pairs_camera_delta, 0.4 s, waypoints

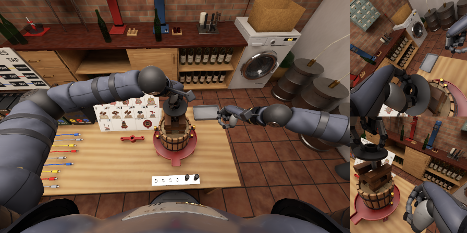R 198 33 597, -38 61 69, -26 -79 55, 0, tips 18 39 106, 20 51 107, 6 44 68, -10 41 61, -21 40 55. L 2 -54 554, 0 56 83, -46 73 -50, 31, tips 15 -23 124, 24 -68 126, 6 -70 125, -11 -43 56, -22 -42 51. Base. Head 0 55. Camera 831, 0 -57 -82

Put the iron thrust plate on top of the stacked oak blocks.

R: position x=+1 y=+0 z=+0 grip=+1 thumb thumb_x=+0 thumb_y=+1 thumb_z=+0 index index_x=+0 index_y=-2 index_z=-1 middle middle_x=+0 middle_y=+0 middle_z=+0 ring ring_x=+0 ring_y=+0 ring_z=+0 little little_x=+0 little_y=+0 little_z=+0 | L: position x=+0 y=+14 z=+21 rotation rx=+0.3 ry=+0.0 rz=+0.0 grip=-14 thumb thumb_x=+3 thumb_y=-30 thumb_z=-10 index index_x=-2 index_y=+15 index_z=-4 middle middle_x=-1 middle_y=+15 middle_z=-5 ring ring_x=+0 ring_y=+0 ring_z=+0 little little_x=+1 little_y=+1 little_z=+1 | base forward=+0 left=+0 turn_left=+0.0 | head pan=-0.4 tilt=-0.1
